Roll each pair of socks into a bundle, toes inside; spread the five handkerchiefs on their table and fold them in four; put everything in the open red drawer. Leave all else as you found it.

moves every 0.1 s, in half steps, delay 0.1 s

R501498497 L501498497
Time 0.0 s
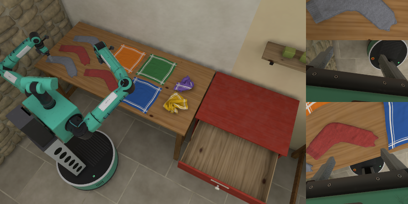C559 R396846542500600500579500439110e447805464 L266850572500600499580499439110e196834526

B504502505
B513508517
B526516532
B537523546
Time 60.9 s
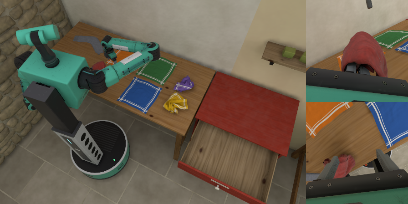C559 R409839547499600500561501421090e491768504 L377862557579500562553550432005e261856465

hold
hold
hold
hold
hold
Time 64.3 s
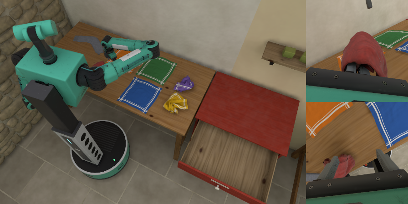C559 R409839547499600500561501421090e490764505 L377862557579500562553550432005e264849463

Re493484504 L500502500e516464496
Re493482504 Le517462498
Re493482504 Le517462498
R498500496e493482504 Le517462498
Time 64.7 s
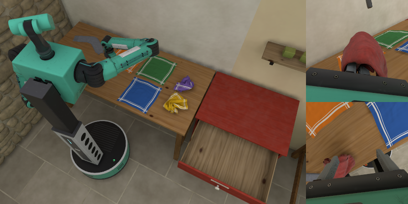C559 R409839547499600500561501421090e489760505 L377862557579500561553550432005e267841462

Re493482504 Le518462500
Re492482502 L499498498e518462500
Re492482502 Le519464502
Re492482502 Le517466503
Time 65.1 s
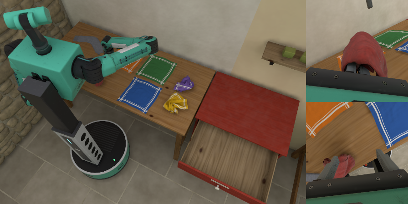C559 R409839547499600500561500421090e488756505 L377862557579500561553550431005e271833461

Re492484502 Le516468505
Re494486501 Le514472506
R497496499e495488503 Le512476505
Re495490503 L497498499e509482504
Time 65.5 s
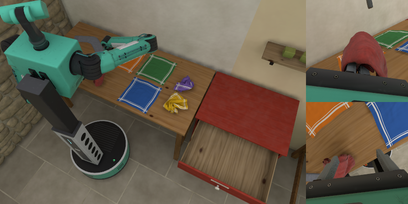C559 R409839547499600500561501421090e486752506 L377862557579500561553550431005e274826461

Re496492502 Le507486505
R498498496 L500496500
hold
hold
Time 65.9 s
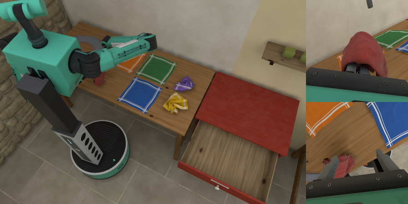C559 R409839547499600500561501421090e485750506 L377862557579500561553550431005e276822462

hold
R499496498
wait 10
R489512492507502510500 L496504493497500504500
R480524488515504521500 L496510488495500507500
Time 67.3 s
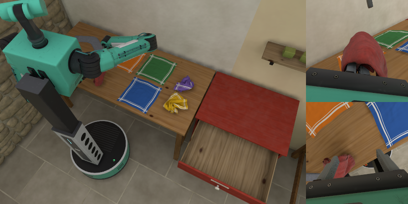C559 R409839547499600500561501421090e486750506 L377862557579500561553550431005e276822462

R478528484518506527500 L499512485494500510500
R478528484519506528500 L499512485494500510500
R478528484519506528500 L497514486494500510500
R478528487518506527500 L496514488494500510500
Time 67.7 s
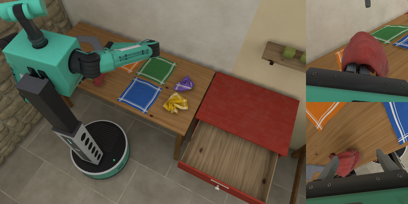C559 R405845544481597513557521420090e491757496 L377865554579508561550550429005e274822461

R478528487518506527500 L496512488494500510500
R478526487519506528500 L497512486494500510500
R479524486519506528500 L497514486494500510500
R478524484518506527500 L497514486495500507500
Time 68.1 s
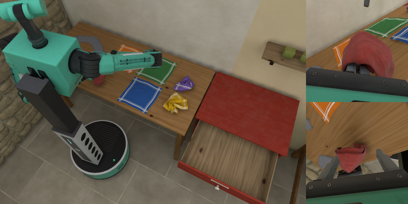C559 R401851542465590525548540422090e494766484 L376867552578516561546551428005e271821460

R478524484518506527500 L497512486495500507500
R479526486518504527500 L495512487494502510500
R479524486518504527500 L496512488494502510500
R479522486518506527500e482554426 L496514488494500510500
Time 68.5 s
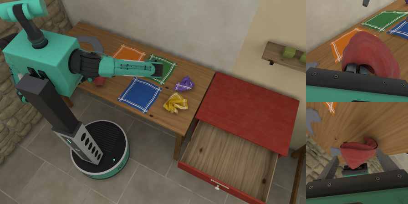C559 R397856539449577538534559427090e495775471 L376871549576524560543551426005e269821460

R479524486519506528500e476558422 L497514486494500510500
R483522484517506525500 L497512486493500508500
R490514489512504514500 L497508490496500505500
hold
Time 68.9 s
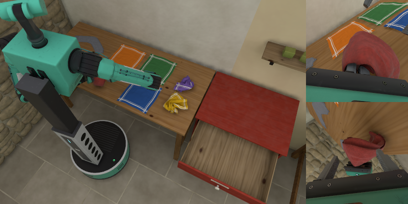C559 R393862536436559550518574435090e490786456 L376874547574532559538551423005e268820461

R496498502
L498498501
hold
hold
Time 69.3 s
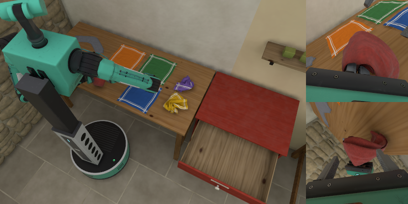C559 R392863536435554552514577438090e490788454 L375875546574534558538551423005e268820461

L496498497
L496498500
hold
hold
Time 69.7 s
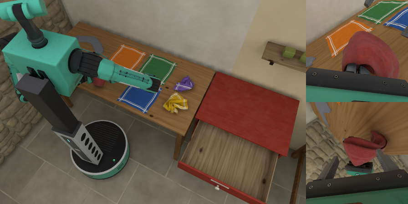C559 R392863536435554552514577438090e490788454 L375875546574534558538551423005e268820461

hold
hold
L498498496495498498500
L498498496474490480500
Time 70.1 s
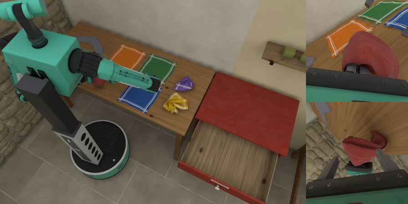C559 R392863536435555552514577438090e490788454 L375875546574534558538550422005e268820461

L499498498451480462500
L497498499441474454500
L499498498439472450500
L499500498439472450500
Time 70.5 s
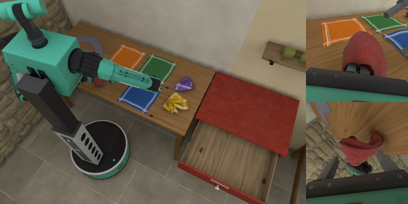C559 R392863536435555552514577438090e490788454 L375874546574534558560507420005e267820462

L499500498440474452500
L499498498440474452500
L499498498440472452500
L499498498440472452500
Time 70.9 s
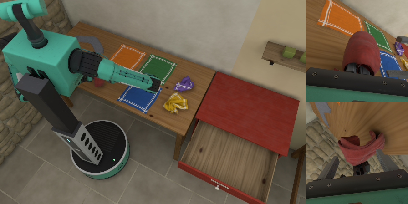C559 R392863536435555552514577438090e490788454 L375875546574534558567457440005e267820462

L498498496439474450500
L497498499439474450500
L497498499440474452500
L499498498440474452500
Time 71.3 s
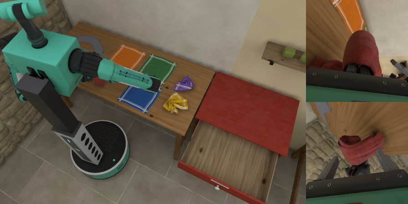C559 R392863536435555552514577438090e490788454 L375875546574534558548413490005e267820462

L499498498438472453500
L499498498438472453500
L501498497440474452500
L499498498440474452500
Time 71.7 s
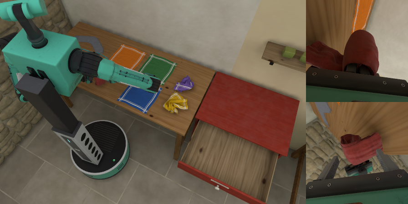C559 R392863536435555552514577438090e490788454 L375874546574535557517408534005e267820461

L497498499440472452500
L497498499440472452500
L499498498440474452500
L499498498440474452500
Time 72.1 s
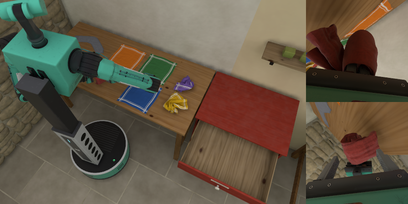C559 R392863536435555552514577438090e490788454 L375874546574534557471440574005e267820462

L499498498440472452500
L497498499440472452500
L499498498443474455500
L497498499464484473500
